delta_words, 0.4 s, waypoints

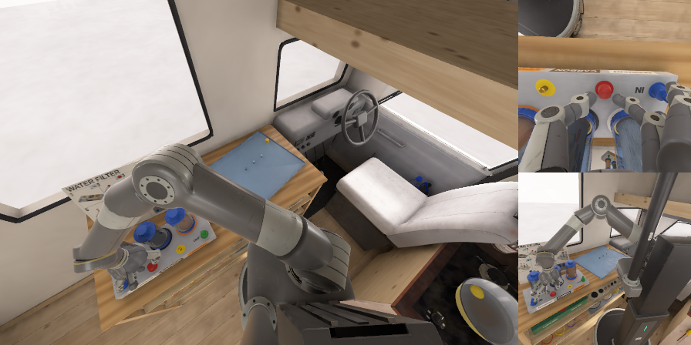R -462 806 70, -2 100 -1, -84 -3 -54, 27, tips 0 -26 175, 30 107 170, 0 24 178, -30 105 172. Base. Camera 898, 0 84 55, 100 0 0

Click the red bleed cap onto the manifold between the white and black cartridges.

R up 2 tipaway 0 open 2t500500500i500516489m500500500r500519486 B500500500
